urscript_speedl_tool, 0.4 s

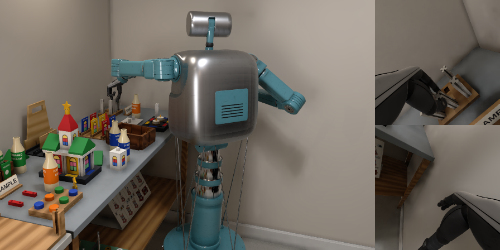R 325 664 2118, 4 100 -8, -49 9 87, 96, tips 15 -12 123, 21 106 124, 4 106 125. L -417 568 2180, 0 100 0, 96 0 -27, 5, tips 15 -31 124, 16 -60 125, 7 -44 73. Base. Camera 664, 1 31 95, 100 -4 0

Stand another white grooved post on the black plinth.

speedl(in_tool([0.000, 0.000, 0.000, 0.00, 0.00, 0.00]), a=5) # right
rq_move(0) # right
set_thumb([0.000, 0.000, 0.000]) # right
set_index([0.000, 0.000, 0.000]) # right
set_middle([0.000, 0.000, 0.000]) # right
speedl(in_tool([0.000, 0.000, -0.016, 0.00, 0.00, 0.00]), a=5) # left
rq_move(255) # left
set_thumb([0.000, -0.006, -0.004]) # left
set_index([0.000, 0.007, -0.003]) # left
set_middle([0.000, 0.000, -0.005]) # left
set_base([0.000, 0.000, 0.000])
